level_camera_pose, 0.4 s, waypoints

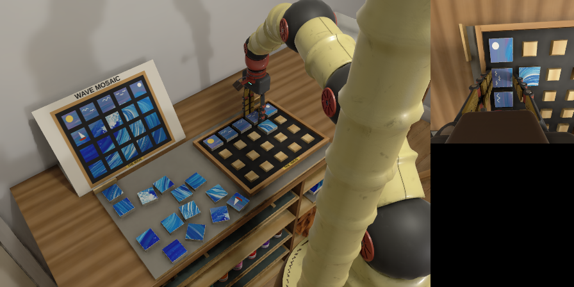R 102 887 1040, 0 100 0, 62 1 -79, 50. Base. Camera 940, -3 70 71, 100 5 0
R525722510500600500562501421050 B500500500

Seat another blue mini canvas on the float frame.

R525722510500600501562500421060
